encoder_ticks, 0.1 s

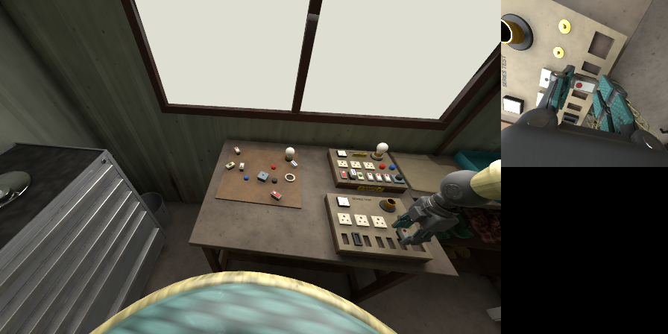R joints 156 32 -16 132 124 24 106, 490 -440 113, 1 1 -100, -99 -15 -1, 44. Torso joints 640. Base. Camera 129 13 691, 70 12 -71, 17 -99 0
3825,2410,1860,3550,3456,2320,3250,44,640,0,0,2048

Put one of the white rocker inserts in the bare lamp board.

3803,2404,1835,3543,3455,2292,3274,32,641,0,0,2048
